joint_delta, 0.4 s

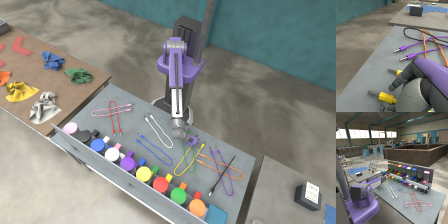R joints -33 72 188 46 -81 -54, 460 454 34, -56 -5 -83, 1 100 -7, 9, tips 15 28 122, 15 67 123, 7 36 87, -9 31 78, -18 32 70. Torso joints 704. Base. Camera 1145 546 1309, -50 -25 -83, -52 85 6

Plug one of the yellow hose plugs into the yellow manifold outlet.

R499494501500505496501t500500500i500500500m500500500r500500499l501500500 B500500500
